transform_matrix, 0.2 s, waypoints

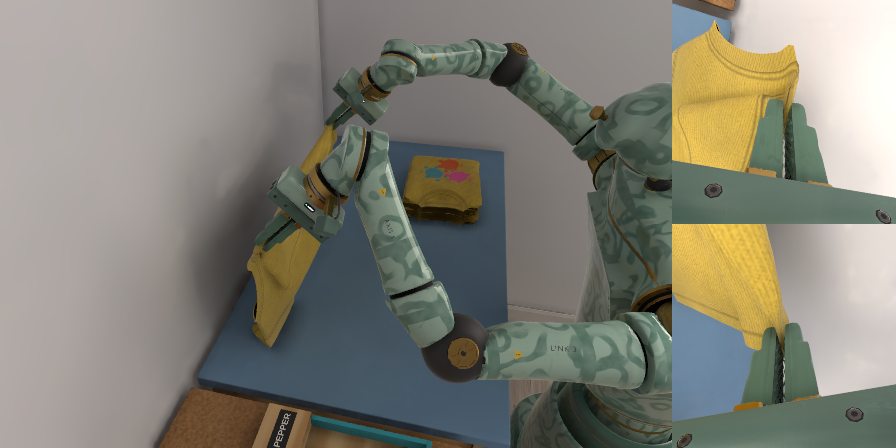R 728 -210 1105, 68 -9 -73, 73 0 68, 4. L 728 211 1112, 69 20 -69, 71 0 71, 4. Base. Camera 464 749 1614, 21 -75 -63, -97 -24 -3
right matrix: 0.062 0.729 0.682 0.728 0.996 0.002 -0.093 -0.210 -0.069 0.685 -0.725 1.105; gripper: 0.004
left matrix: -0.147 0.709 0.690 0.728 0.979 0.005 0.203 0.211 0.141 0.705 -0.695 1.112; gripper: 0.004
base: 0.000 0.000 0.000

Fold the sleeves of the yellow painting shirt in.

right matrix: 0.059 0.755 0.653 0.708 0.996 0.001 -0.091 -0.210 -0.069 0.655 -0.752 1.086; gripper: 0.000
left matrix: -0.140 0.742 0.656 0.709 0.979 0.006 0.202 0.210 0.146 0.671 -0.727 1.093; gripper: 0.000
